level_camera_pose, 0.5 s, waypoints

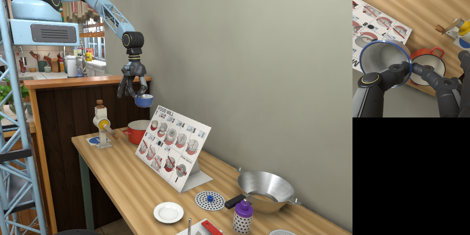R -200 265 1198, 5 100 -1, -87 5 49, 0, tips 0 -12 174, 30 96 176, 0 8 176, -30 95 176. Camera 592, 1 30 95, 100 -3 0
R450566550505600499413505549000t500500500i500500500m500500500r500500500

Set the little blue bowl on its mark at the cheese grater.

R432567582508600500401508511000t500525486m500462475
